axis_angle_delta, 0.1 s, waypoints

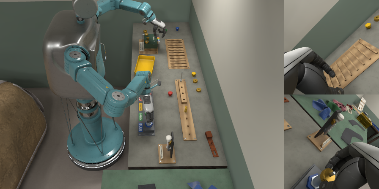R 417 -319 92, 0 0 -100, 10 -99 0, 26, tips 16 26 125, 23 68 125, 6 66 125. L 509 360 170, 0 0 -100, -100 0 0, 16, tips 15 -25 125, 15 -69 126, 6 -43 74. Base. Camera 384 -1195 1139, 0 71 -71, 100 -1 -1

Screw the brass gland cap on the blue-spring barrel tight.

right position: 0.0 0.0 0.0; rotation: 0.00 0.00 1.00 21.5; gripper: 3.3; thumb: 0.0 -0.4 0.0; index: 0.0 0.4 0.0; middle: 0.0 0.5 0.0
left position: 0.0 0.0 0.0; gripper: 1.7; thumb: 0.0 0.1 0.0; index: 0.0 0.0 0.0; middle: 0.0 0.0 0.0
base: 0.0 -0.1 0.0
